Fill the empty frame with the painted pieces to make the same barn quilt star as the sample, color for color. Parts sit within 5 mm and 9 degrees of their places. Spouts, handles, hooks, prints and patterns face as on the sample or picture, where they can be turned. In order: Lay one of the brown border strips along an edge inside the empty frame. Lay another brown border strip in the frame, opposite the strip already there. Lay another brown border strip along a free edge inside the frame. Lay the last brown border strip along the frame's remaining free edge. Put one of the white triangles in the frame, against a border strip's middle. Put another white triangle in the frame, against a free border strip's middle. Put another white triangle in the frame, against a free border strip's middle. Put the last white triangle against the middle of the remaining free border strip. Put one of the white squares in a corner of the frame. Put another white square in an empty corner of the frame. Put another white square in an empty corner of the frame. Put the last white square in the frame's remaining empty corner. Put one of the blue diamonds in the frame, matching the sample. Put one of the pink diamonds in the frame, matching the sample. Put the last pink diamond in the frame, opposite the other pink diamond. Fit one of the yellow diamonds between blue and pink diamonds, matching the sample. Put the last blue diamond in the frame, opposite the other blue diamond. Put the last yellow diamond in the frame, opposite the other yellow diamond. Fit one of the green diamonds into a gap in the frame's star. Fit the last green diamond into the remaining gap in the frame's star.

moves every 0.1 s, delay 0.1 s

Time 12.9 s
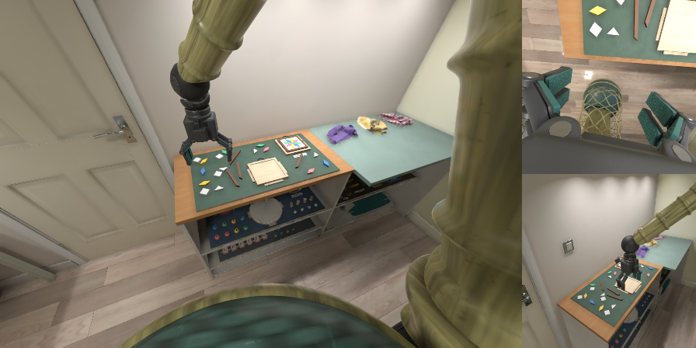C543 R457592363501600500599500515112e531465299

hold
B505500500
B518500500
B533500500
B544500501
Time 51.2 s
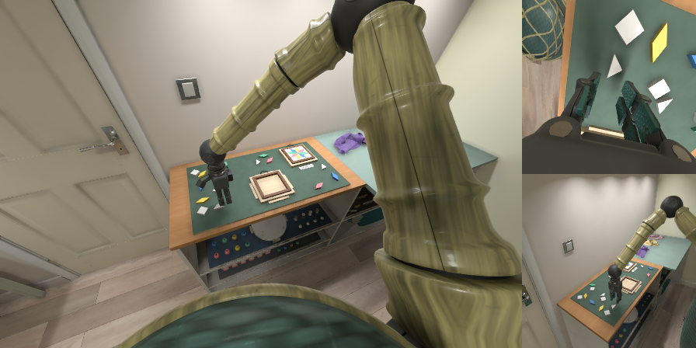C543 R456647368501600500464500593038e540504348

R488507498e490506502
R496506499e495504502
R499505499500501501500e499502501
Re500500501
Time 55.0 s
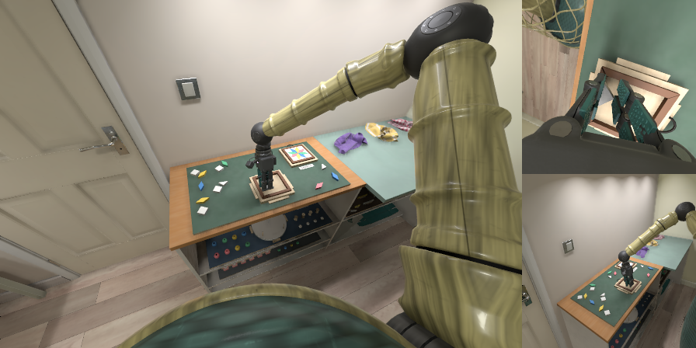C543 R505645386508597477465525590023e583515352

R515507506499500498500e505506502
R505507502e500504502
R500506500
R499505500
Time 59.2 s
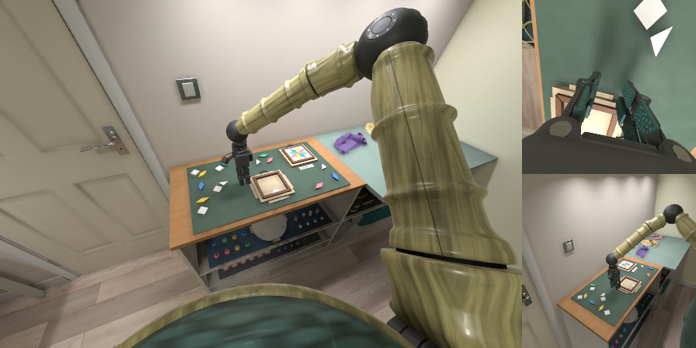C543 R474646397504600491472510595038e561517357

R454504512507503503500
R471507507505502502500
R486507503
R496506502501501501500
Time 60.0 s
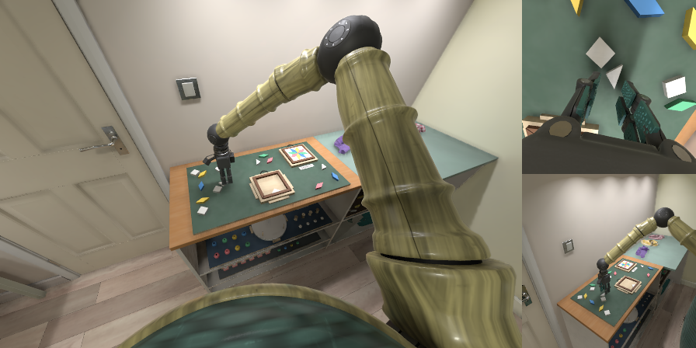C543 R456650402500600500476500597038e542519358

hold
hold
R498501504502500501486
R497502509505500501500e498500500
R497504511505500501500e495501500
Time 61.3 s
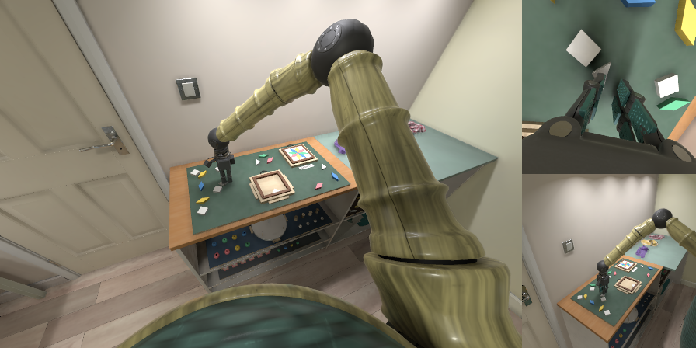C543 R455654406498600507476492597024e539521359

R498500505
R498500507
R499500506
R499500504
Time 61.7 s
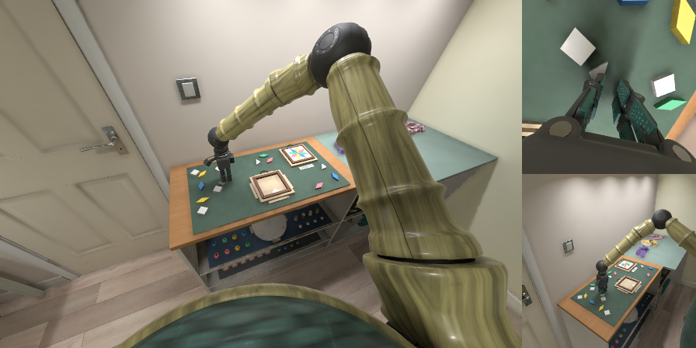C543 R454654409498600507476493597024e539522359

hold
R500497500
R500495499
R499495500
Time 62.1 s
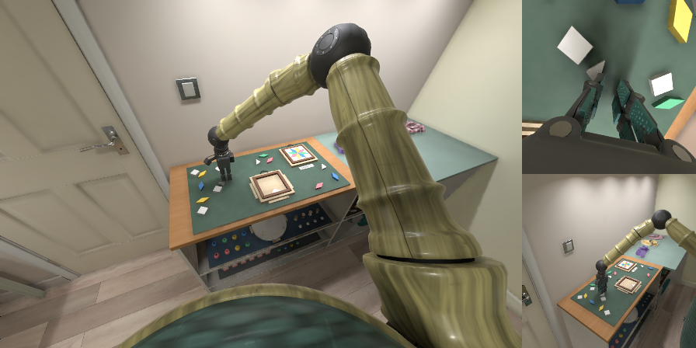C543 R454653409498600507476492597024e539522359

hold
R500500500
hold
R500499500500500500514
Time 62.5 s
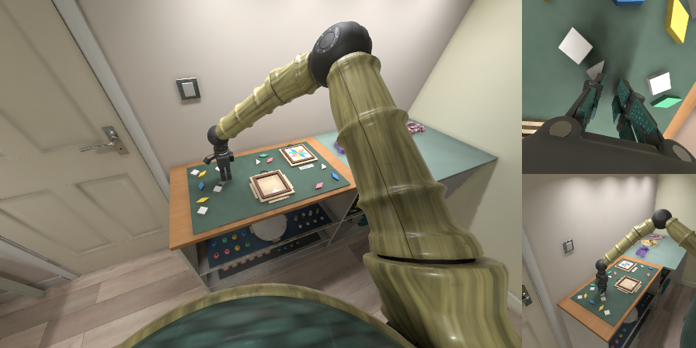C543 R454653409498600507476492597024e539521359

R500498500
R500496499
R499494497499500500500
R499494494498500500500
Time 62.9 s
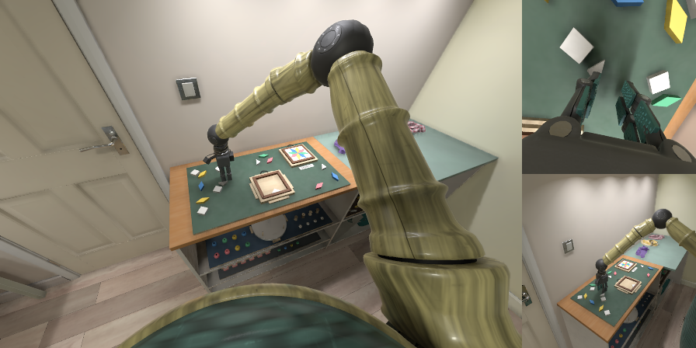C543 R454652409498600507476493597038e539521359

R499496490496500499500
R499497487495500499500
R499498490496500499500
R500500495497500499500
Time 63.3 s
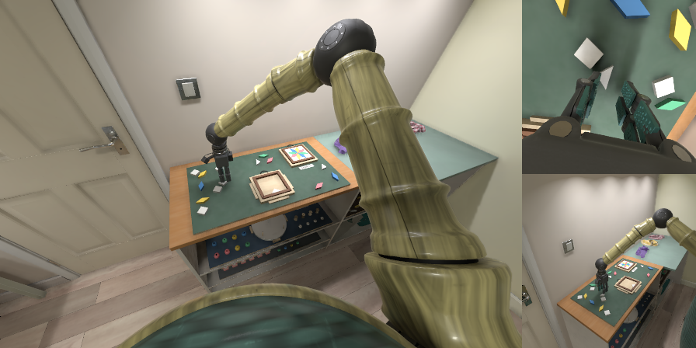C543 R453650405499600502476497597038e540520359

hold
hold
hold
hold
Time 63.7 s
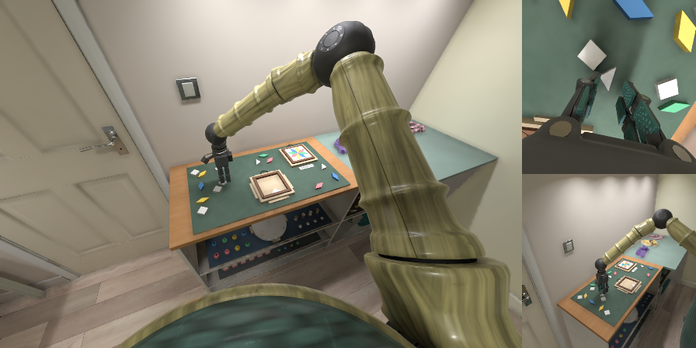C543 R453650404500600500476500597038e540521359

hold
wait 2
R498500502502500501486
R497501504505500501500
R497504505506500501500
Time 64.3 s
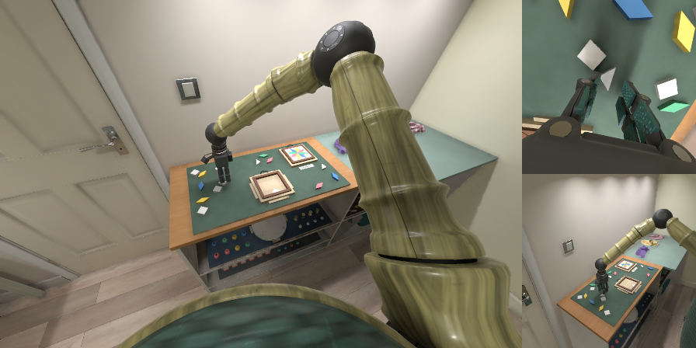C543 R453650404499600501476499597033e540521359

R498506505505500501500
R498507503e498503501
R499507501
R500506500
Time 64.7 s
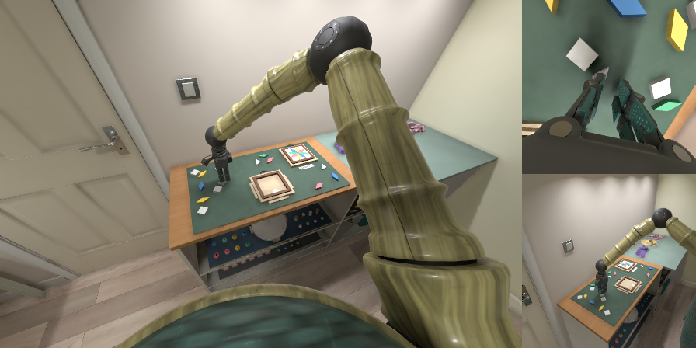C543 R452652406498600507476492597024e538520358

R500503499
R500501499
R500500500
R499500503
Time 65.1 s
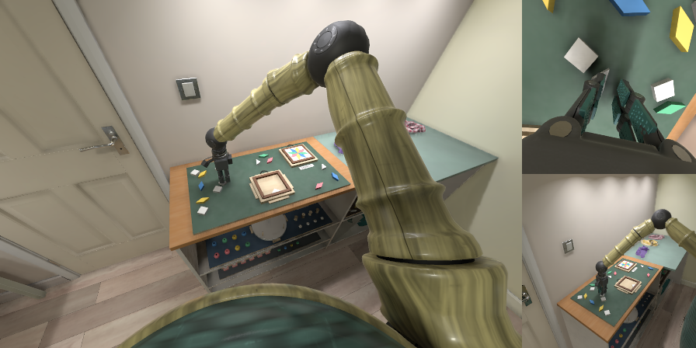C543 R452654406498600507476492597024e537521359

R499500506
R499500507
R499500506
R499500503
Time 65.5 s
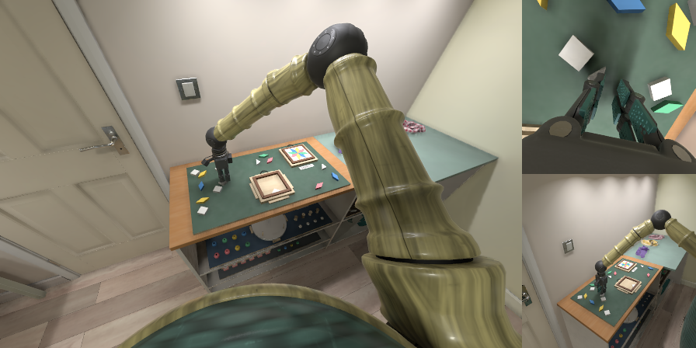C543 R452654408498600507476492597024e537522359

hold
R499497500
R499494500
hold
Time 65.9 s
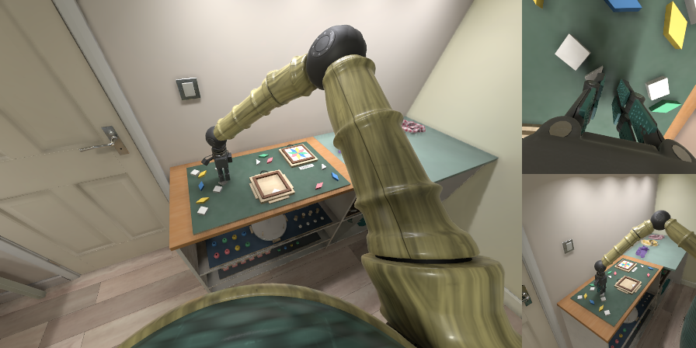C543 R451654409498600507476492597024e537523359

hold
R500500500
hold
R500499500500500500514
R500497500
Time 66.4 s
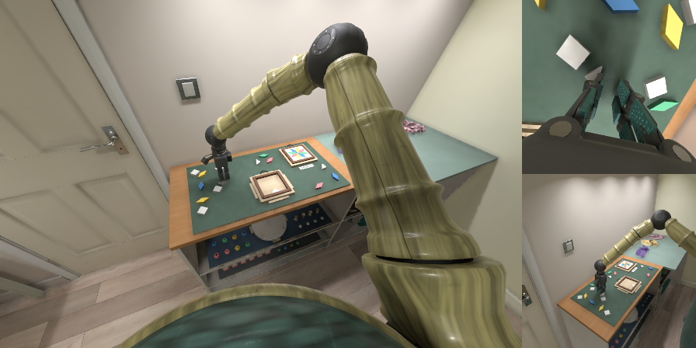C543 R451653409498600507476492597024e537522359

R500495499
R501493494498500500500
R502493489495500499500
R503496489495499498500
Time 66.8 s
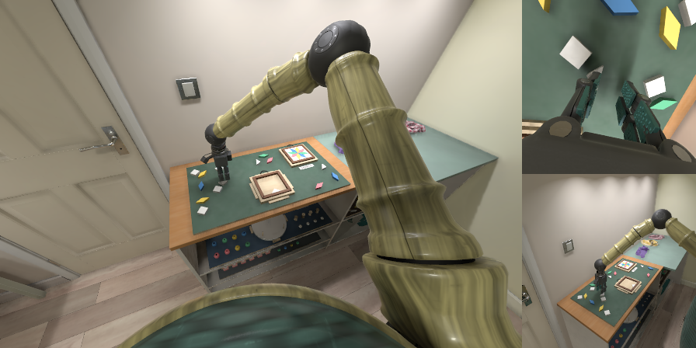C543 R452651408498600506476493597038e538521359

R503500491496499499500
R501500495497500499500
hold
R500500500500500500500
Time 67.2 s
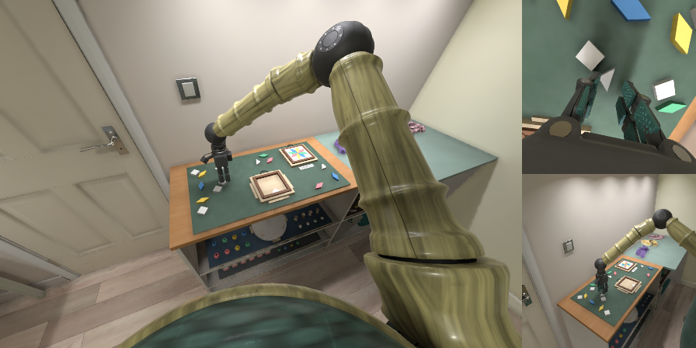C543 R452650405500600500475500597038e540521359

hold
hold
hold
hold
